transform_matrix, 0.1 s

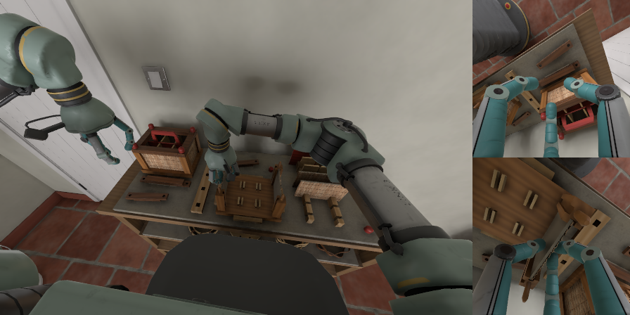R 427 103 125, 1 0 -100, 0 100 0, 12, tips 0 -18 146, 9 7 145, -10 8 144. L 373 384 265, 0 -1 -100, 0 100 -1, 44, tips 0 30 146, 26 -15 146, -26 -15 147. Base. Camera 106 14 567, 69 9 -72, 13 -99 0
right matrix: -1.000 -0.001 0.011 0.427 -0.001 1.000 -0.003 0.103 -0.011 -0.003 -1.000 0.125; gripper: 0.012; thumb: 0.000 -0.018 0.146; index: 0.009 0.007 0.145; middle: -0.010 0.008 0.144
left matrix: -1.000 0.005 -0.002 0.373 0.005 1.000 -0.009 0.384 0.002 -0.009 -1.000 0.265; gripper: 0.044; thumb: 0.000 0.030 0.146; index: 0.026 -0.015 0.146; middle: -0.026 -0.015 0.147
base: 0.000 0.000 0.000

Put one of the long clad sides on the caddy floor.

right matrix: -1.000 -0.001 0.011 0.427 -0.001 1.000 -0.002 0.103 -0.011 -0.002 -1.000 0.125; gripper: 0.027; thumb: 0.000 -0.022 0.146; index: 0.018 0.011 0.146; middle: -0.018 0.011 0.146
left matrix: -1.000 0.005 -0.001 0.373 0.005 1.000 -0.008 0.384 0.001 -0.008 -1.000 0.265; gripper: 0.043; thumb: 0.000 0.029 0.147; index: 0.025 -0.015 0.146
